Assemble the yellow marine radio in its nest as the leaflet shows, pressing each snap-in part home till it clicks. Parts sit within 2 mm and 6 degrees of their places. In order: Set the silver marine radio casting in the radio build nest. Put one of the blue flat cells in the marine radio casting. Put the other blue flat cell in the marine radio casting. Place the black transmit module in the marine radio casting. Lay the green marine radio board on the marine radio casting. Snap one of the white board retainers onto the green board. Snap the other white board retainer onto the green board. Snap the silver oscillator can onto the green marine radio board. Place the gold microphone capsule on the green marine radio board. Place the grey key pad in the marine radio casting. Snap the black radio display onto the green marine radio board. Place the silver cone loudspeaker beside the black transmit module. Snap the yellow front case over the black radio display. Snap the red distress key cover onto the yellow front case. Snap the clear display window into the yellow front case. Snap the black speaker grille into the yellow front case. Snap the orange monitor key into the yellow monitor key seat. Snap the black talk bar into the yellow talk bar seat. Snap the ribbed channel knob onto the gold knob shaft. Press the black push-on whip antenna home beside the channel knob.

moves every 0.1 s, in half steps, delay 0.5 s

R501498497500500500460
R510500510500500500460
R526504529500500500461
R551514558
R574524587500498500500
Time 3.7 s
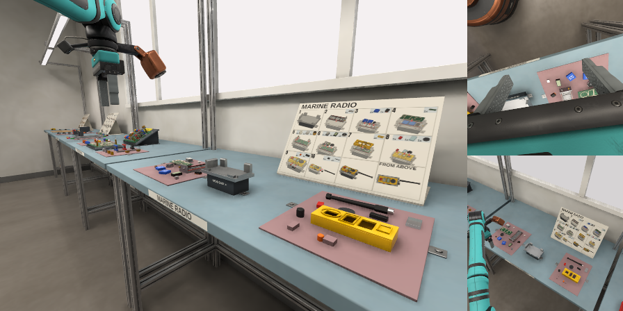C511 R413496407500600500435500576110

R590534608
R600540616502496499500
R602546619502496499500
R603550619502496499500
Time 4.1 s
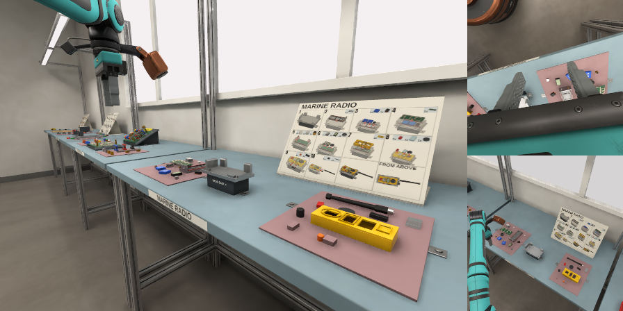C511 R416496410500600500435500576067

R602556619502496499500
R601562618
R599568614500496500500
R597576611500496500500
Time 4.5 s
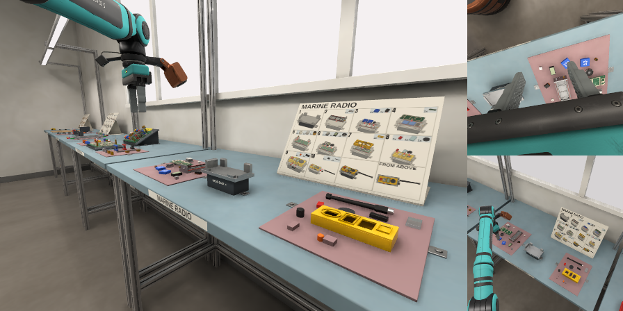C511 R429502427500600500433500575067

R589588606
R583600598502496499500
R567610579
R550612557
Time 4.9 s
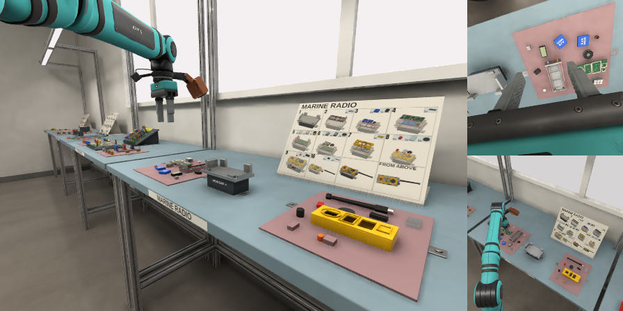C511 R445511445500600500432500573067

R533604534502498499500
R517590518
R508566507
R503548501
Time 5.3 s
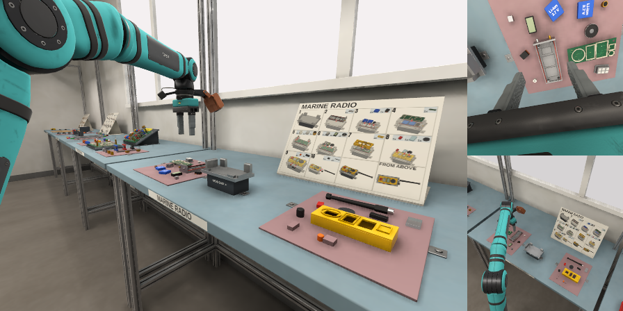C511 R458526461500600500430500572067

R502530499
hold
hold
hold
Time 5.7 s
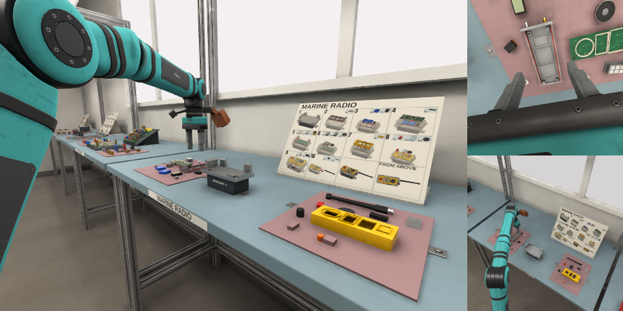C511 R462540465500600500430500571067

hold
hold
hold
R500494496
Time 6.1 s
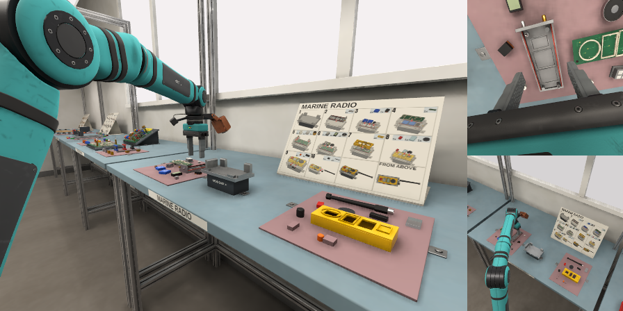C511 R462545465500600500430500571067

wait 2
R500508496
R500524496
R500542496
R500554496
R500556496
R500552496
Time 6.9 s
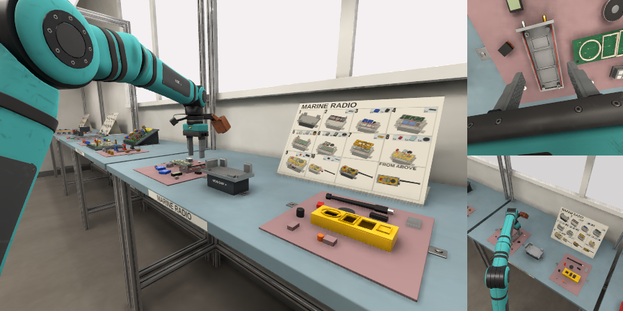C511 R462544465500600500430500571067

R501536497
hold
R501506497
hold
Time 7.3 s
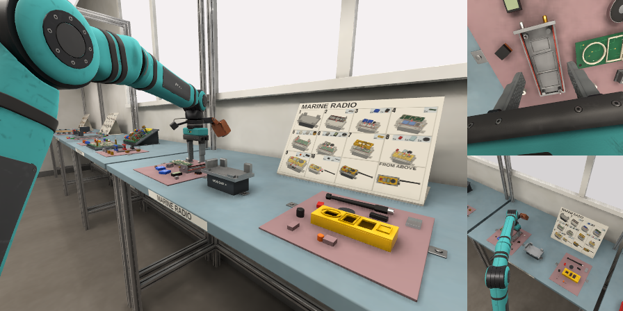C511 R462551465500600500430500571067

hold
hold
R499496498500500500476
hold
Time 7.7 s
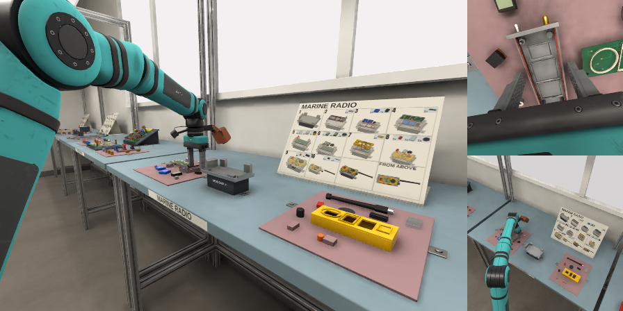C511 R462556465500600500430500571067

hold
hold
R500482496500496500500
R502458495500492500500
R511426478500474500500
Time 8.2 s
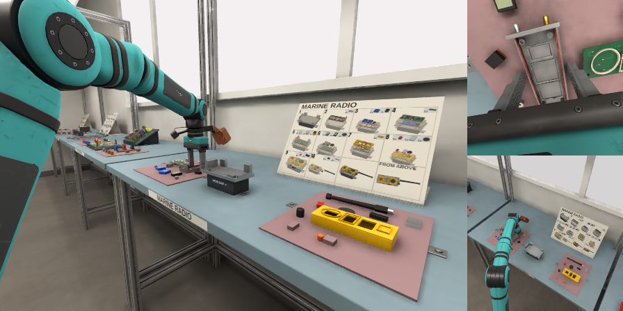C511 R462557465500600500430500571055

R525400454500450500500
R542390424500426500500
R555396398500412500500
R566412380500404500500
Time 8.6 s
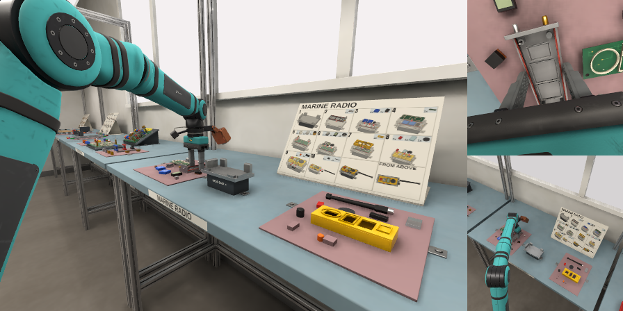C511 R462555465500600500429500570055

R570430371500402500500
R575444364500400500500
R576454361500400500500
R578464357500400500500
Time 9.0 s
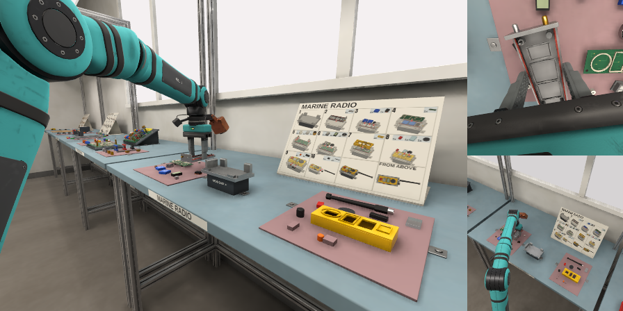C511 R467541456500600500411500546055

R580472356500400500500
R577482360500406500500
R570492371498414501500
R557506392497432499500
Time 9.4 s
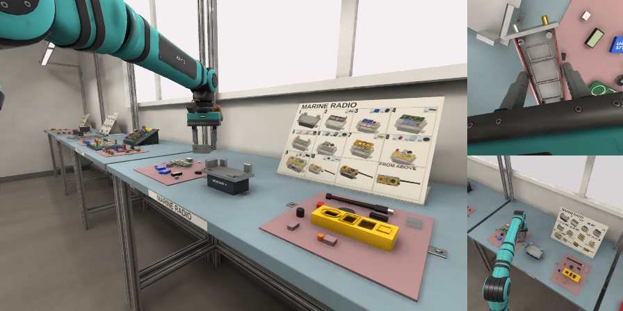C511 R477532437500600500400500496055

R543522418497452499500
R530532447499470498500
R516532468
R507524484
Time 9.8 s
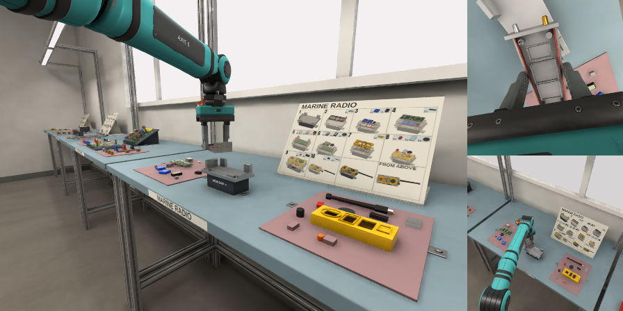C511 R489529417500600501414500449055

R501514493500498500500
hold
hold
hold
